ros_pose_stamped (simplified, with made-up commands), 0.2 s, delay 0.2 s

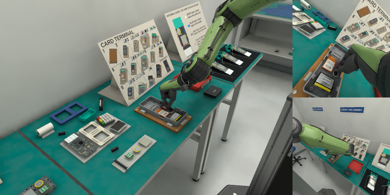R 224 -471 864, 1 -1 -100, 20 -98 1, 0, tips 12 41 124, 18 50 125, 7 45 63, -11 43 56. Base. Camera 797 67 1443, -53 -63 -57, -76 65 0
pose: {position: {x: 0.2240, y: -0.4709, z: 0.8636}, orientation: {x: 0.995, y: 0.098, z: 0.003, w: 0.006}}
gripper: {position: 0.0000}
thumb: {thumb_x: 0.0124, thumb_y: 0.0413, thumb_z: 0.1241}
index: {index_x: 0.0175, index_y: 0.0498, index_z: 0.1252}
middle: {middle_x: 0.0066, middle_y: 0.0449, middle_z: 0.0629}
ring: {ring_x: -0.0107, ring_y: 0.0429, ring_z: 0.0558}
base: {forward: 0.0000, left: 0.0000, turn_left: 0.000}

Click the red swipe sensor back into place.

pose: {position: {x: 0.2263, y: -0.4828, z: 0.8589}, orientation: {x: 0.995, y: 0.098, z: 0.005, w: 0.010}}
thumb: {thumb_x: 0.0158, thumb_y: 0.0539, thumb_z: 0.1197}
index: {index_x: 0.0195, index_y: 0.0388, index_z: 0.1212}
middle: {middle_x: 0.0066, middle_y: 0.0444, middle_z: 0.0633}
ring: {ring_x: -0.0108, ring_y: 0.0429, ring_z: 0.0558}
